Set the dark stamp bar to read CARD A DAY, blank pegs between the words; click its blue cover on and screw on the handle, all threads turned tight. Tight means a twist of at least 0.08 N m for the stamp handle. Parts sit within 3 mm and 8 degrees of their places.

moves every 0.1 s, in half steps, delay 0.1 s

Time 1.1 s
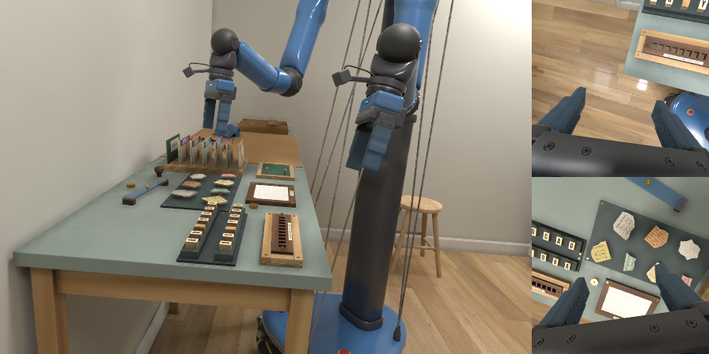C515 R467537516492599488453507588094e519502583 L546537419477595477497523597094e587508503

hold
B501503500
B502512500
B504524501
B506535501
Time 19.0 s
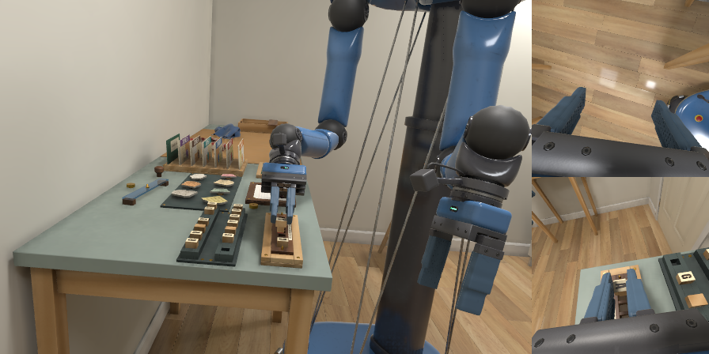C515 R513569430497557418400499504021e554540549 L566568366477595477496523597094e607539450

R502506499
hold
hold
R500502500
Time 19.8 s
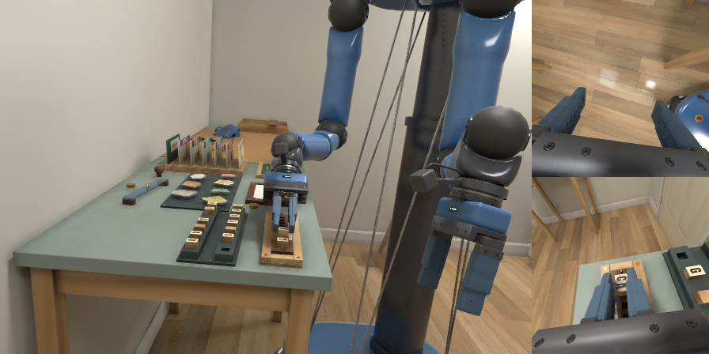C515 R514573430497557418400500503021e554540549 L566568366477595477496523597094e607539450

R501520502
R501528502
R500536500
R500530500
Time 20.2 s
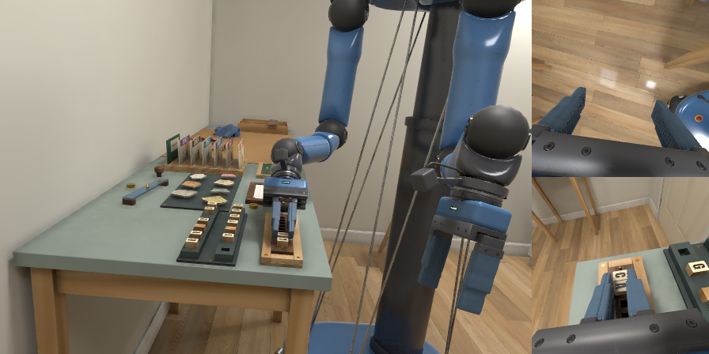C515 R514577430497556417400499504021e554540549 L566568366477594477495523597094e607539450

hold
hold
hold
R501512502
R501502502506500498510
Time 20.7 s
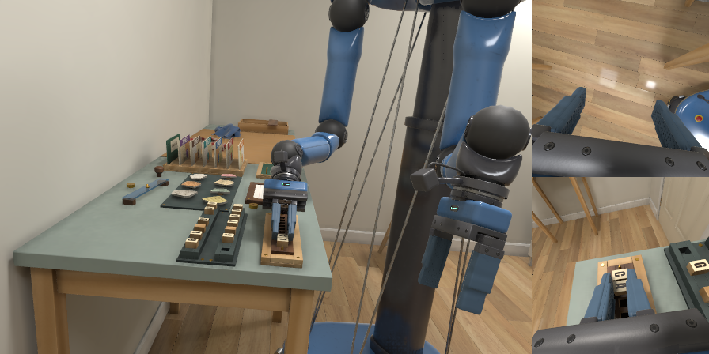C515 R514577430497555417400499504021e554540549 L566568366477594477495523597094e607539450

R501502502504500499509
L500498500
hold
R500496500
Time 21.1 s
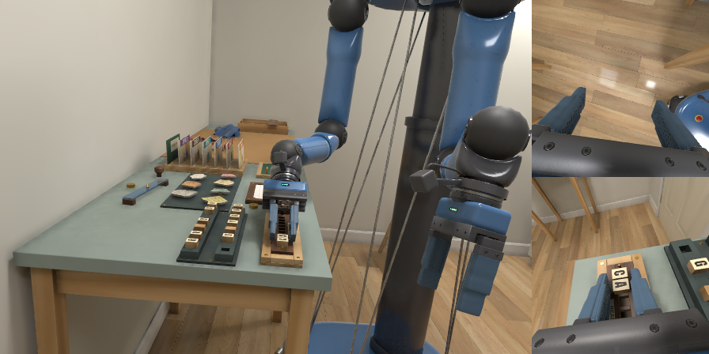C515 R514577430497557418400500504030e554540549 L566568366477595477496523597094e607539450

hold
hold
hold
hold
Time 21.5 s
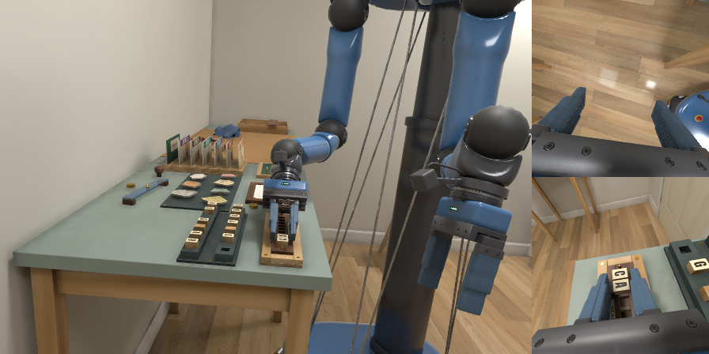C515 R514577430497557418400500504030e554540549 L566568366477595477496523597094e607539450

hold
R498480501500500500506
R491464497
R461468489
R430482482
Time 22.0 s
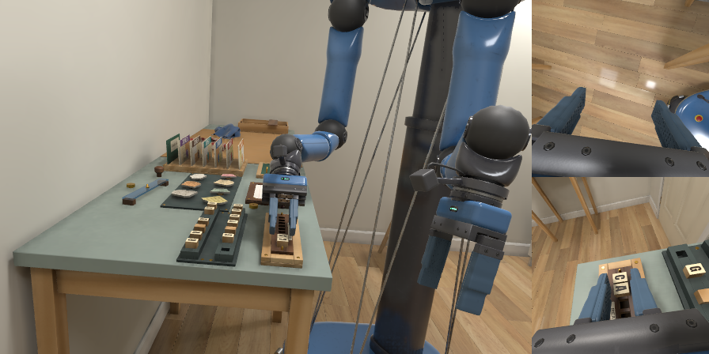C515 R513573430497557418400500504030e553540548 L566568366477595477496523597094e607539450

R411494477
R406500474
R406502474
R407502476
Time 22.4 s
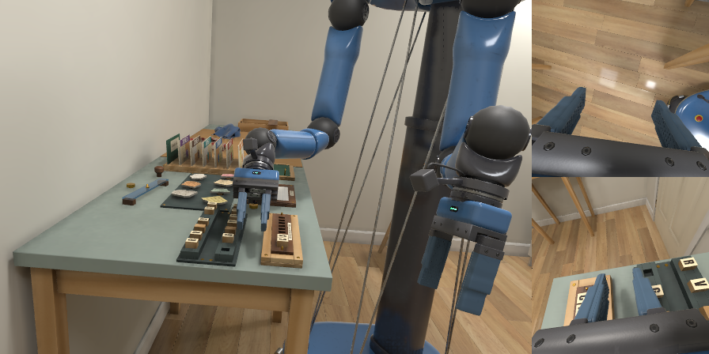C515 R495571425497557418400500503036e544537538 L566568366477595477496523597094e607539450

R410502479
R416502479
R434502482
R457500488
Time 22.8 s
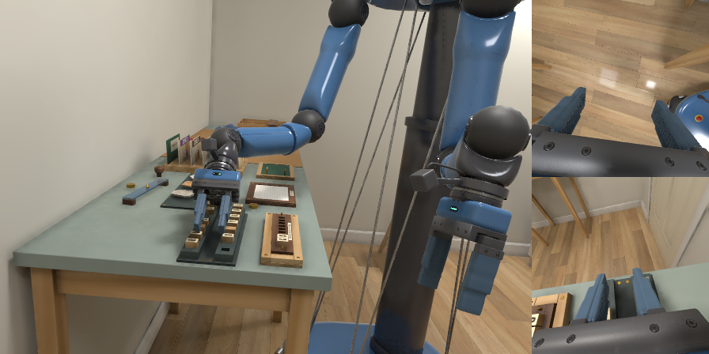C515 R475572421497557418400500503036e531531527 L566568366477595477496523597094e607539450

R480500496
hold
hold
hold
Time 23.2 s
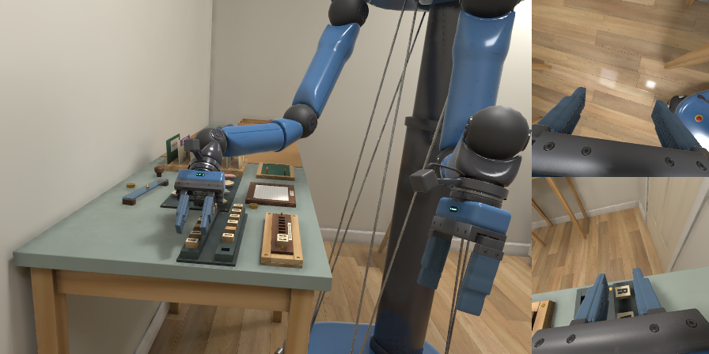C515 R469572419497557418400500504036e527528524 L566568366477595477496523597094e607539450

R500512500
R500522500
R500524500
R500520500
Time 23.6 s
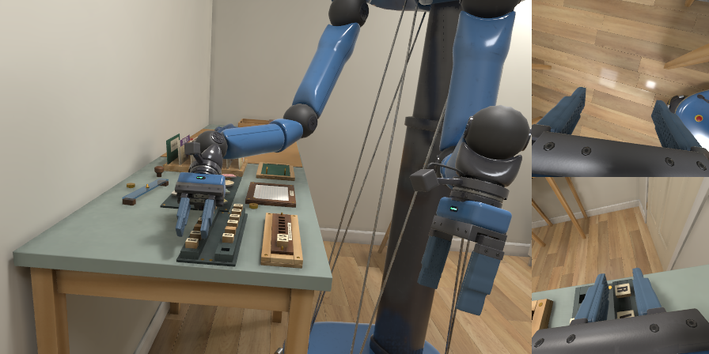C515 R470574419497557418400500504036e526528524 L566568366477595477496523597094e607539450

R500512500
hold
hold
R500500500500500500464
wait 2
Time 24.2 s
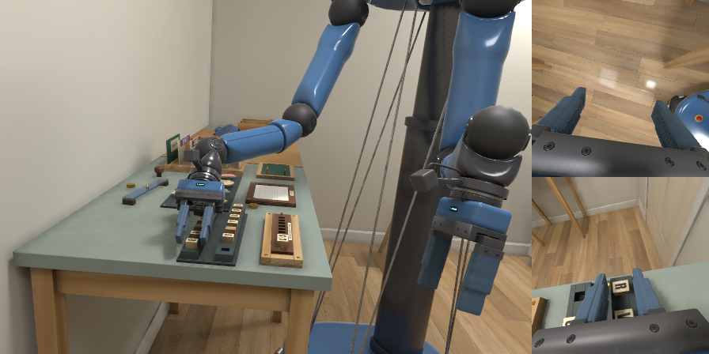C515 R469577419497557418400500504036e526528523 L566568366477595477496523597094e607539450

hold
hold
hold
hold
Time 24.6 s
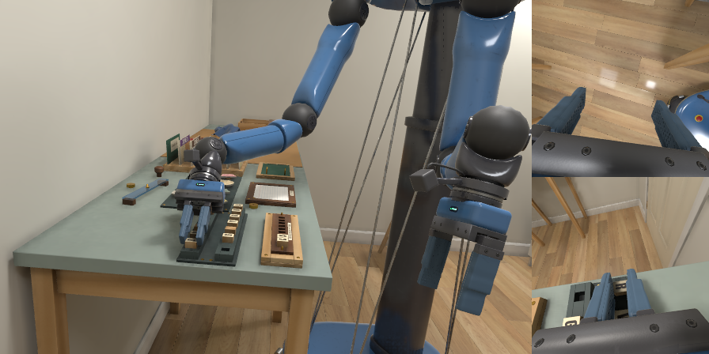C515 R469577419497557418400500504021e526528523 L566568366477595477496523597094e607539450

hold
R502480501
R507460502
R528450510
R554454521
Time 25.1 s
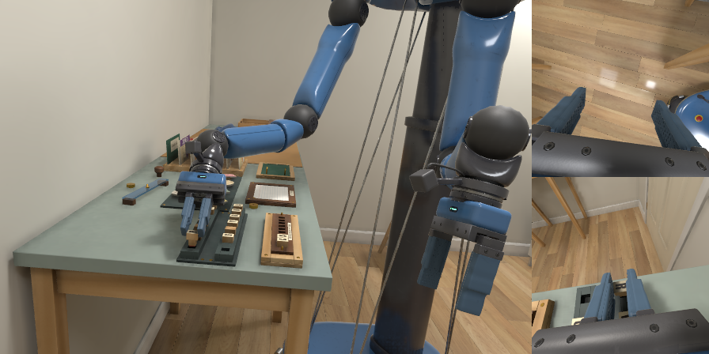C515 R471572419497557418400500504021e527528524 L566568366477595477496523597094e607539450

R576470529
R588488534
R590498535
R590500533
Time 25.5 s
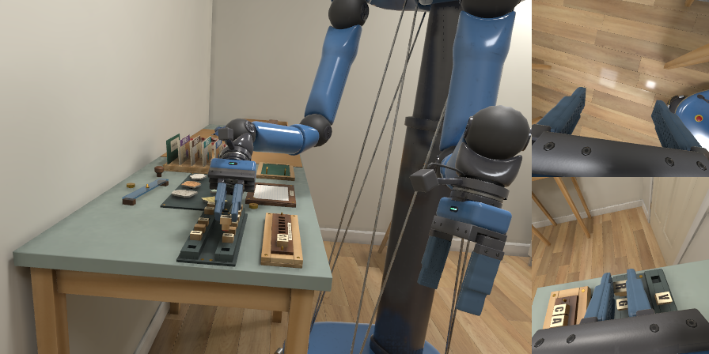C515 R488567426497557418400500504021e539535534 L566568366477595477496523597094e607539450

R590500533
R588500534
R578506529
R563512521
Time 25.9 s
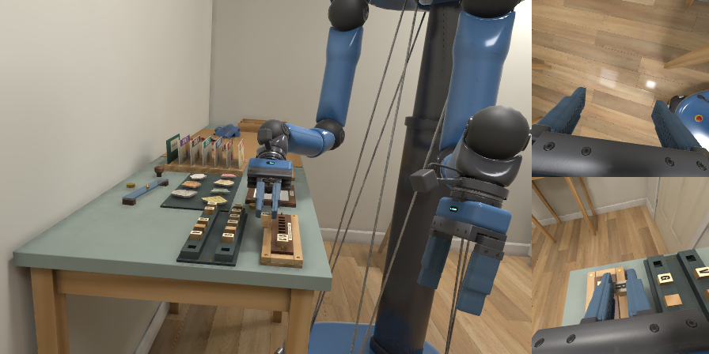C515 R507567433497557418400500504021e551539547 L566568366477595477496523597094e607539450

R538522509
R515528502
R504518499
hold
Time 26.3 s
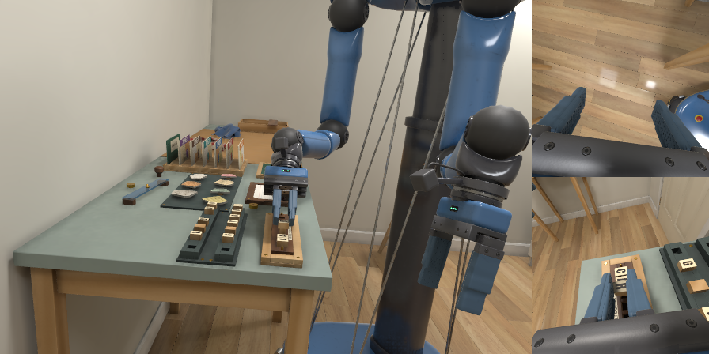C515 R514571435497557418400500504021e556540552 L566568366477595477496523597094e607539450

R500500500
hold
R500500500
R500502500
R500506500
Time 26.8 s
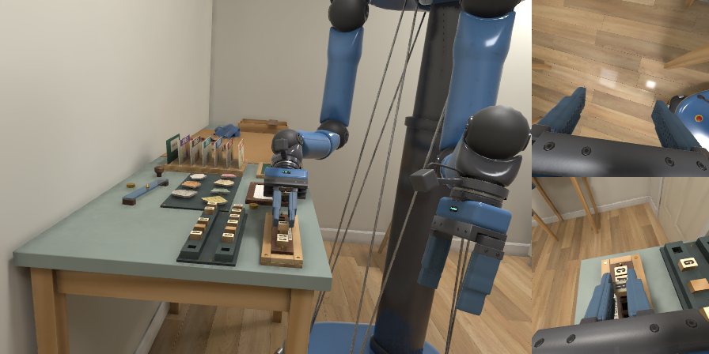C515 R514572435497557418400500504021e556540552 L566568366477595477496523597094e607539450

R500510500
R500514500
R500516500
R500518500
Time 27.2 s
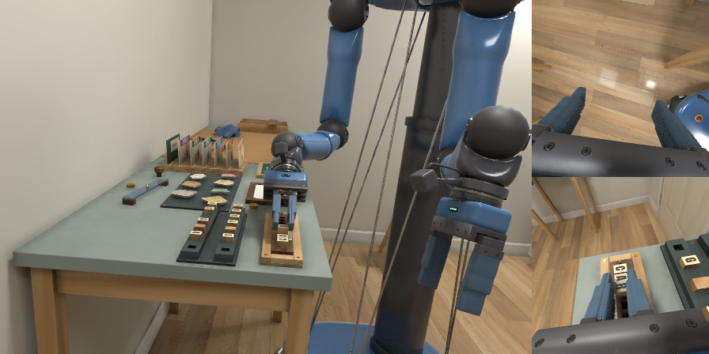C515 R514574435497557418400500504021e556540552 L566568366477595477496523597094e607539450

R501528502
R501534502
R501526502
R501522502
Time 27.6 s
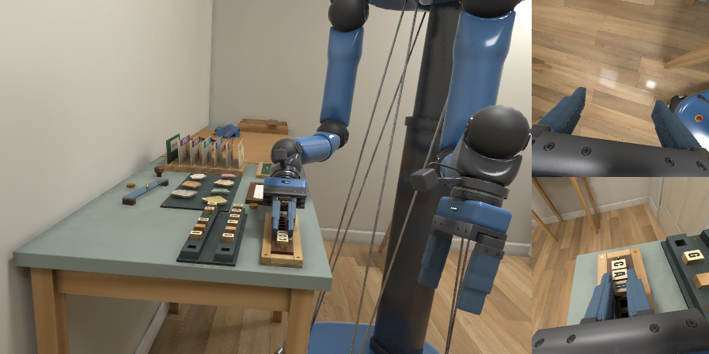C515 R514577435497555417400500504021e556540552 L566568366477595477495523597094e607539450

hold
hold
R501512502
R501502502506500498510
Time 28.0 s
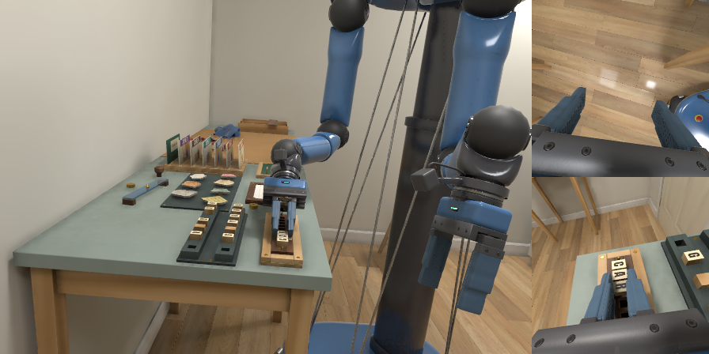C515 R514577435497555417400500504021e556540552 L566568366477594477495523597094e607539450

R501500502504500499509
hold
hold
hold
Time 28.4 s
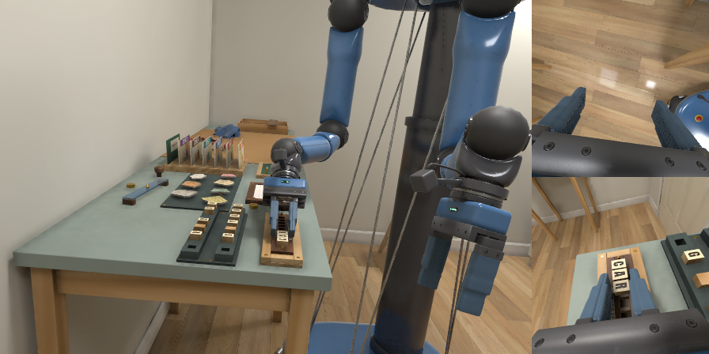C515 R514577435497557418400500504031e556540552 L566568366477595477496523597094e607539450

hold
hold
hold
R498480501500500500506
R490464503
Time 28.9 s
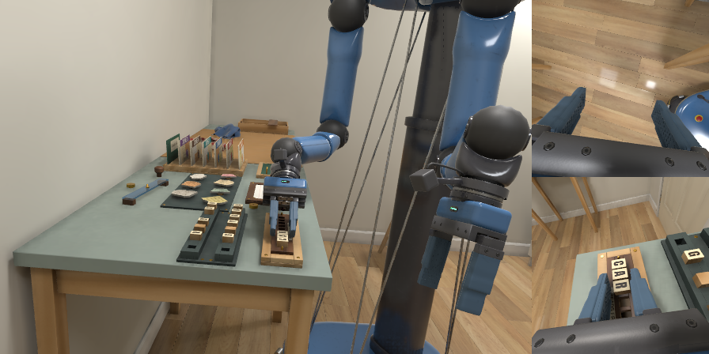C515 R514577435497557418400500504030e556540552 L566568366477595477496523597094e607539450

R462468512
R431480519
R413492522502500499500
R409502525
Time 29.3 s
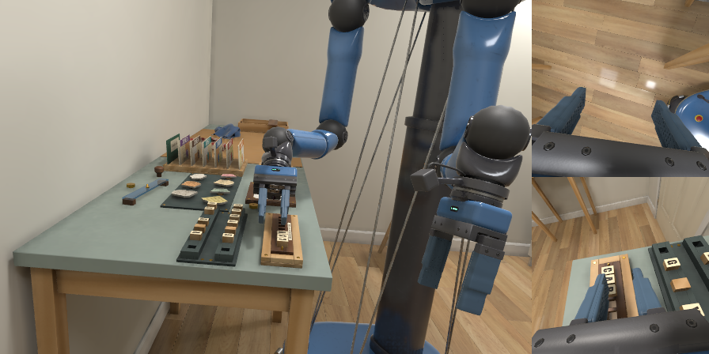C515 R506571437497557418400500504036e554540551 L566568366477595477495523597094e607539450

R408504526
R409502525
R411502525
R417504523502500501500
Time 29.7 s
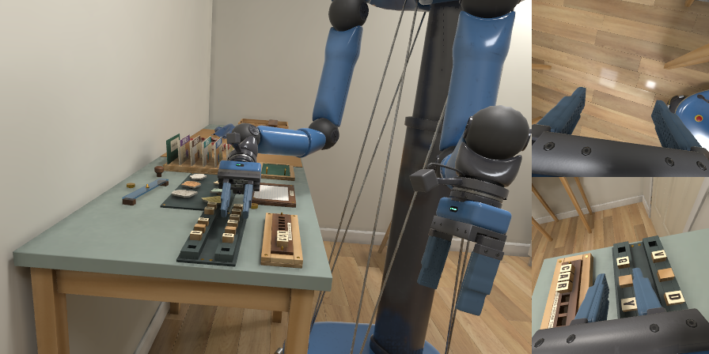C515 R486571443497557418400501504036e546539545 L566568366477595477496523597094e607539450

R435502520
R458502513
R481500506
R494498502
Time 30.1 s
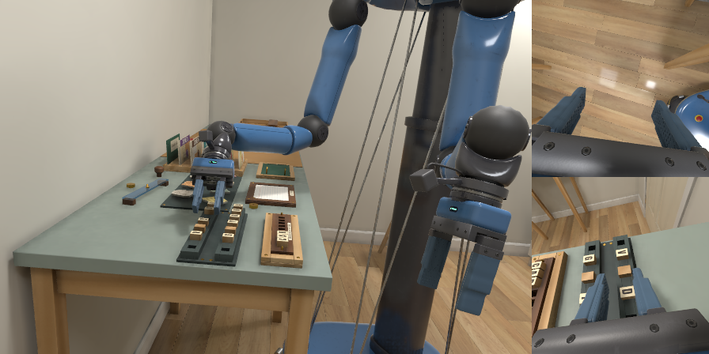C515 R471572447498558419400500503036e538537542 L566568366477595477496523597094e607539450

hold
hold
R500512500
R500524500
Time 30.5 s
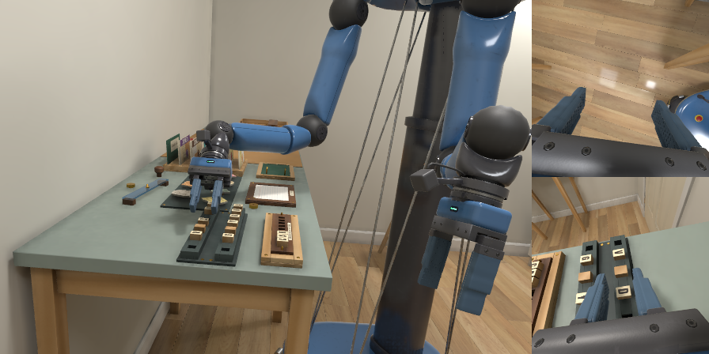C515 R471572448497558419400500504036e537537542 L566568366477595477496523597094e607539450

R500526500
R500522500
R500512500
hold
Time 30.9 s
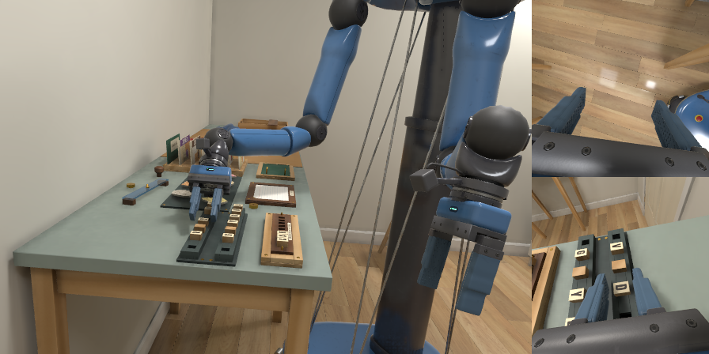C515 R471577447497558419400500503036e537536542 L566568366477595477496523597094e607539450

hold
R500500500500500500464
hold
hold
hold
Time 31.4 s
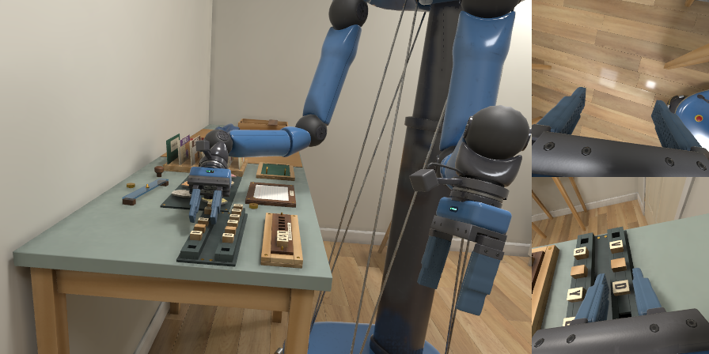C515 R471578447497558419400500503029e537536542 L566568366477595477496523597094e607539450

hold
hold
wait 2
R502476501
R510452499
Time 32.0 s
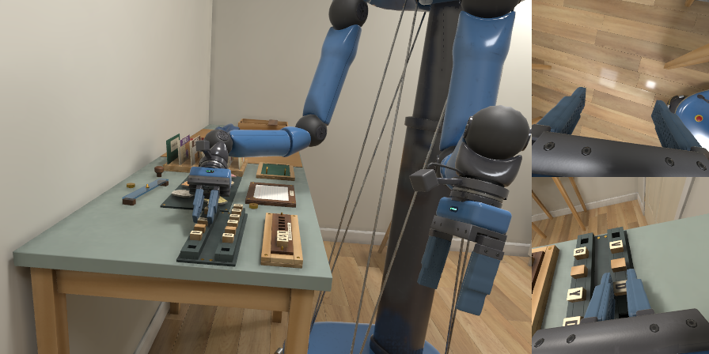C515 R471577447497558419400500503021e537536542 L566568366477595477496523597094e607539450

R542450494
R574458488
R596474486
R606490483
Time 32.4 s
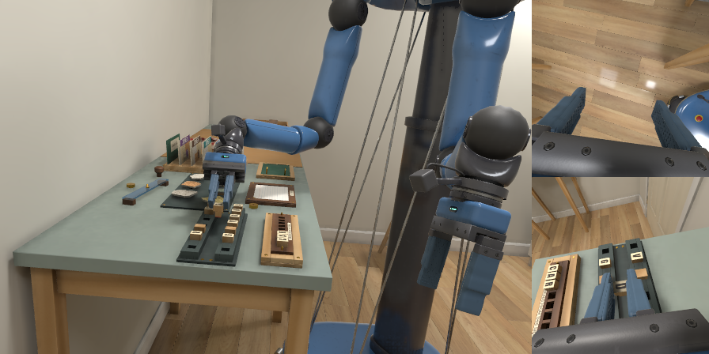C515 R482567446497558419400500504021e543538544 L566568366477595477496523597094e607539450

R607498482
R604500483
R594504486
R579510486
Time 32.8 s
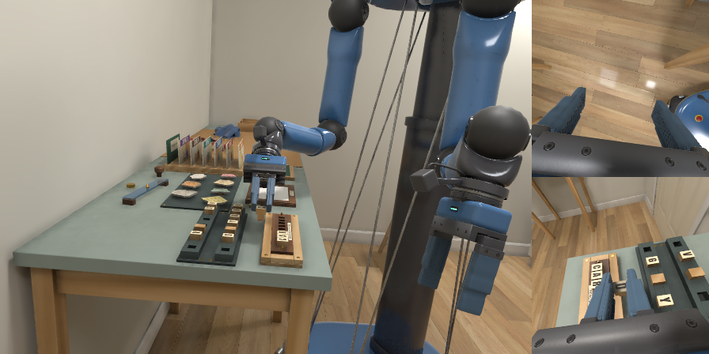C515 R505567441497558419400500504021e554540551 L566568366477595477496523597094e607539450

R550520487
R524530491
R507520496
hold
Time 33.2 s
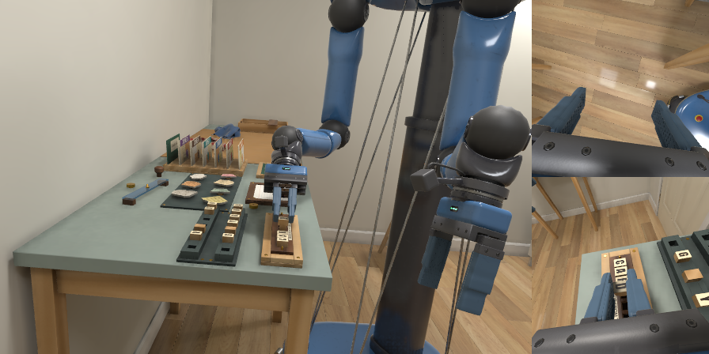C515 R514572439497558419400500504021e557540555 L566568366477595477496523597094e607539450

hold
R500500500
hold
R500502500
R500506500
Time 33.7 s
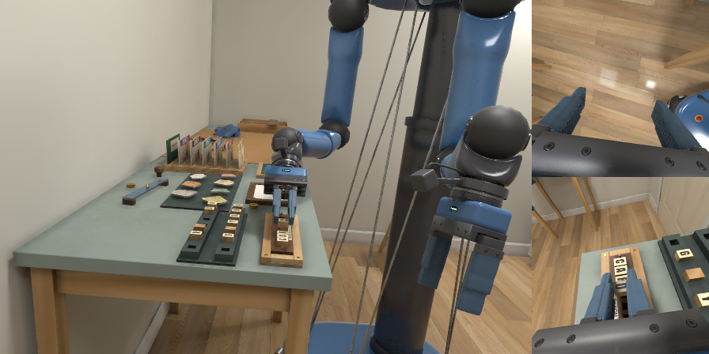C515 R514572439497558419400500503021e557540555 L566568366477595477496523597094e607539450

R500510500
R500514500
R500516500
R501520502
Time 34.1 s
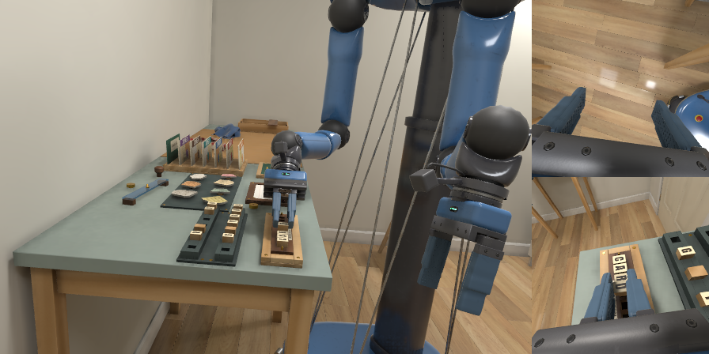C515 R514574439497558418400500503021e557540555 L566568366477595477496523597094e607539450

R501532502
R501538502
R500532500
hold
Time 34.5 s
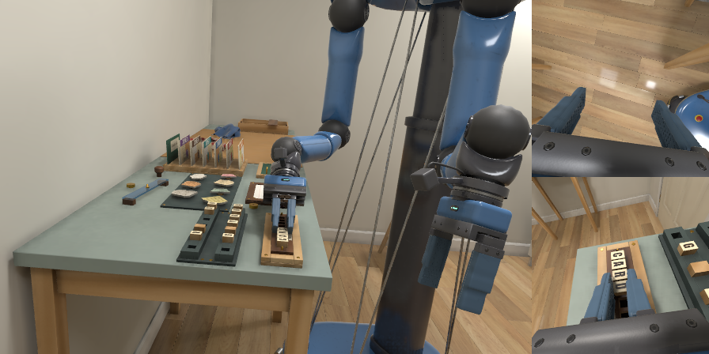C515 R514577439497556417400500504021e557540555 L566568366477594477495523597094e607539450

hold
hold
R501512502
R501504502506500498510
R501502502504500499509
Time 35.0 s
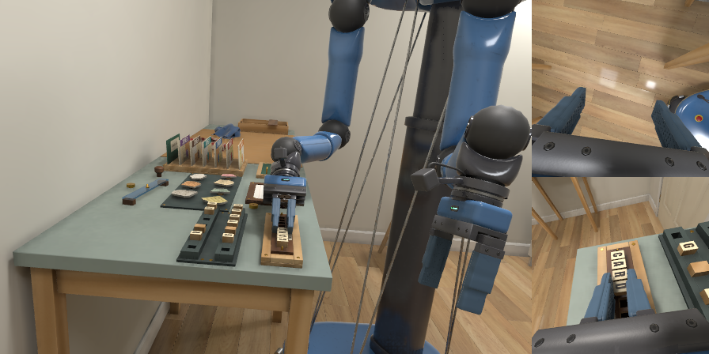C515 R514577439497557418400500504021e557540555 L566568366477595477495523597094e607539450

hold
hold
hold
R502498499
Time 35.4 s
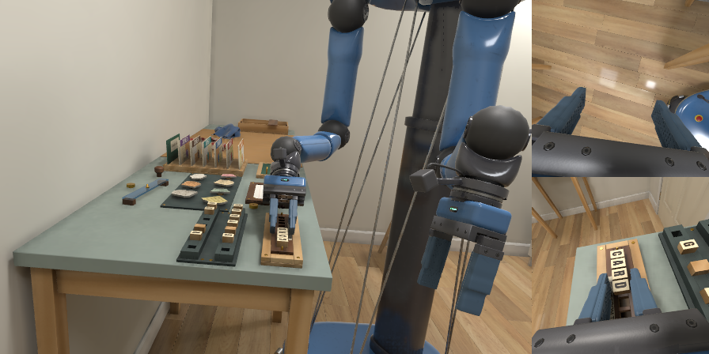C515 R514577439497558419400500504030e557540555 L566568366477595477496523597094e607539450

hold
hold
hold
hold
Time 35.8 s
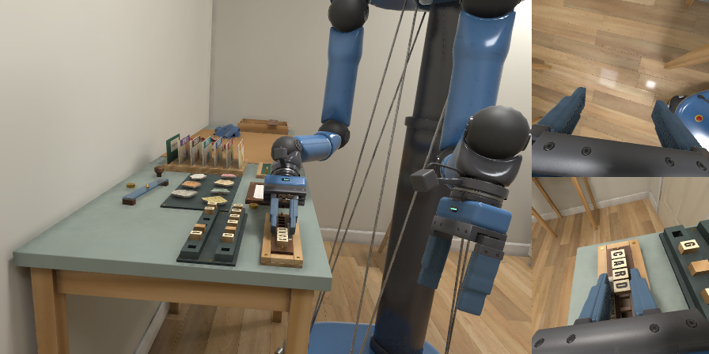C515 R514577439497558419400500504030e557540555 L566568366477595477496523597094e607539450

hold
R496478499500500500506
R485460498
R453468496
R419486493
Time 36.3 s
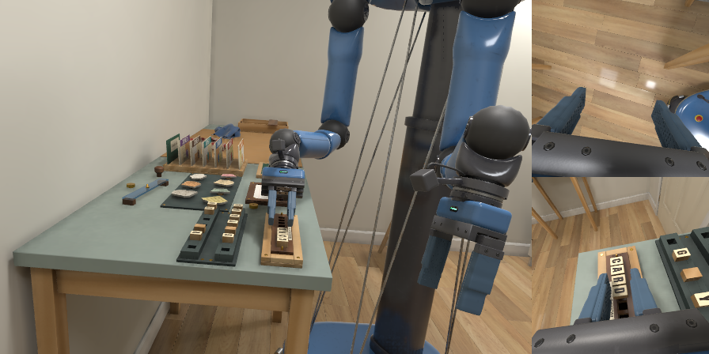C515 R512572439497558419400500504030e557540555 L566568366477595477496523597094e607539450

R402500492
R404504494
R425504495
R449502497
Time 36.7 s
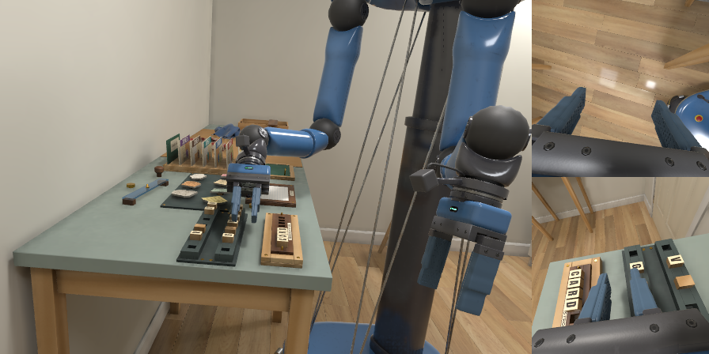C515 R491572438498558419400501503030e548539545 L566568366477595477496523597094e607539450

R475500499
hold
hold
hold
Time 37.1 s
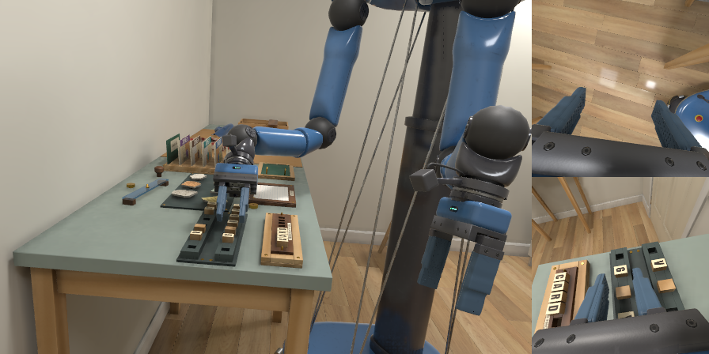C515 R487572437497558419400500504036e544538542 L566568366477595477496523597094e607539450

hold
hold
R500510500
R500522500
R500526500
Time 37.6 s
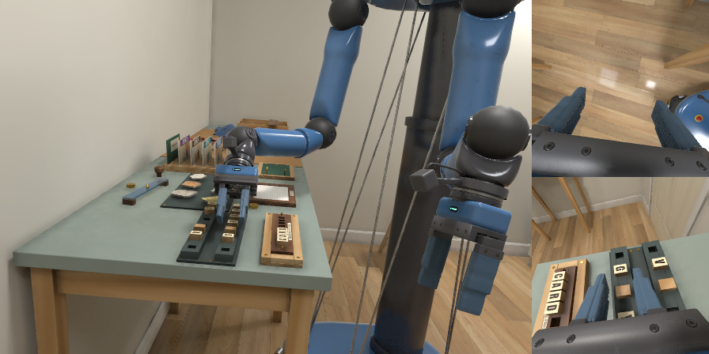C515 R487574437497558419400500504036e544538542 L566568366477595477496523597094e607539450

R500522500
R500512500
hold
hold
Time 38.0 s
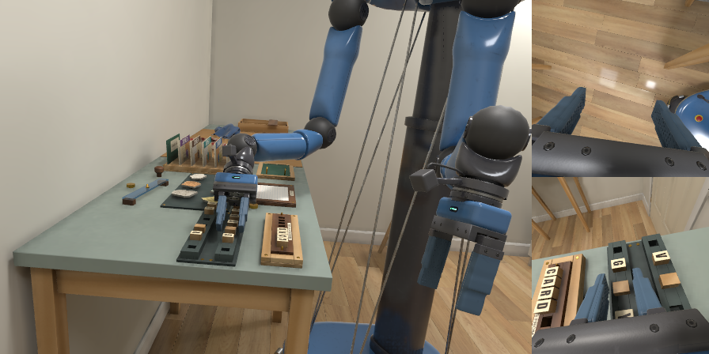C515 R486577437497558419400500504036e544538542 L566568366477595477496523597094e607539450

R500500500502500499464
hold
hold
hold
hold
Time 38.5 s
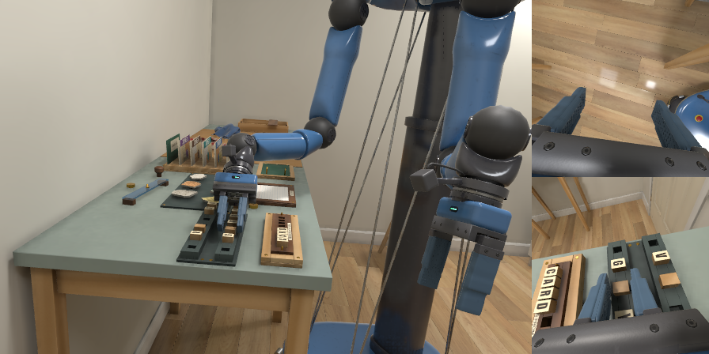C515 R486577437497559419400501504023e544538542 L566568366477595477496523597094e607539450

hold
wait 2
R502478501
R507456502
R532450509
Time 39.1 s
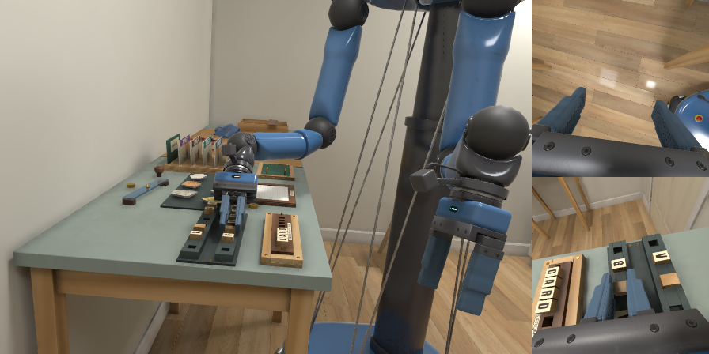C515 R487576437497559419400501504021e544538542 L566568366477595477496523597094e607539450

R562456517
R584472523
R593488524
R586502522
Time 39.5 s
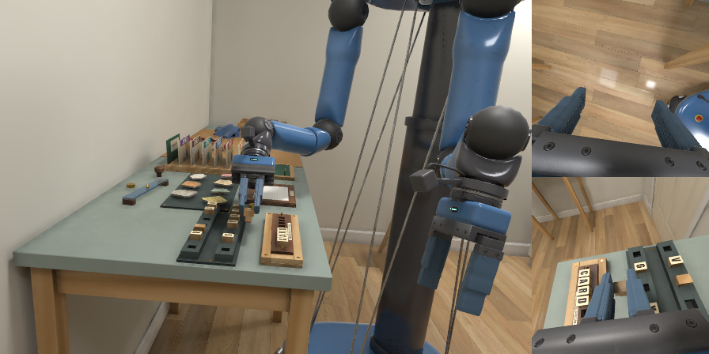C515 R498567440497559419400500504021e551540549 L566568366477595477496523597094e607539450

R570512516
R544522506
R518528499500498500500
R506520498
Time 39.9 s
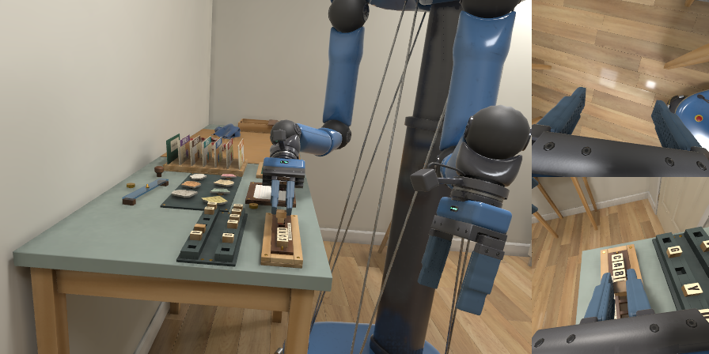C515 R514569444497559419400500504021e559540558 L566568366477595477495523597094e607539450

hold
hold
hold
R500502500
R500506500
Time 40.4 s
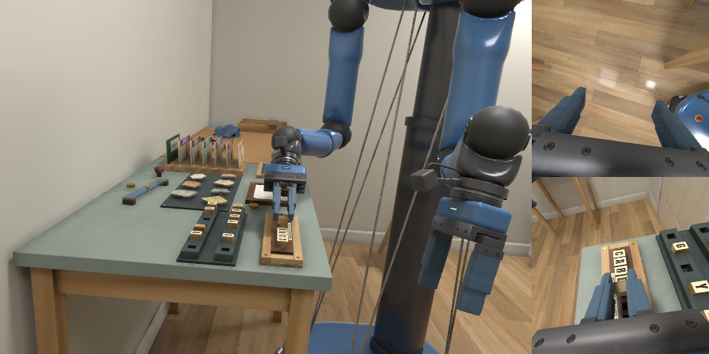C515 R514572443498559419400500503021e559540558 L566568366477595477496523597094e607539450

R500510500
R500514500
R500518500
R501520502
